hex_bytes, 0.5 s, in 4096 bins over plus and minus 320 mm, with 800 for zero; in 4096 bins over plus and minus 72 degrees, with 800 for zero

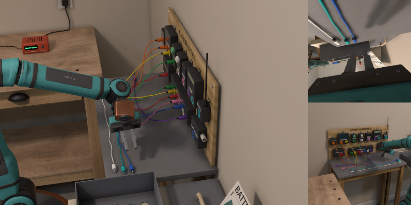R -115 1014 1351, 23 57 -79, 96 -1 27, 22. Camera 1088, -2 52 85, 100 3 0

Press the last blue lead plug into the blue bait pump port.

86C7F487D811802809CD3
